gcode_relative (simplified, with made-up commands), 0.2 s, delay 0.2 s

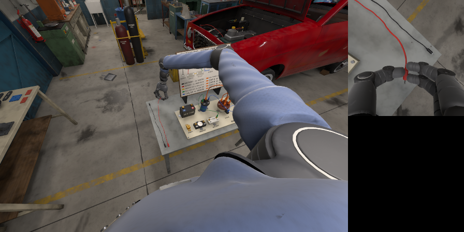R 933 -275 929, 2 21 -98, 84 52 13, 2, tips 0 -13 159, 15 9 161, -15 13 160. Base. Camera 129 -39 1721, 55 -26 -79, -43 -90 0

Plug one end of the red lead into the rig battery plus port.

G91 G1 X-22.2 Y-18.1 Z11.5 A4.8 B0.4 C-11.4 S0.6
M100 (thumb) 0.0 1.1 -1.0
M100 (index) 0.0 -1.0 -1.0
M100 (middle) 0.0 -2.0 0.0
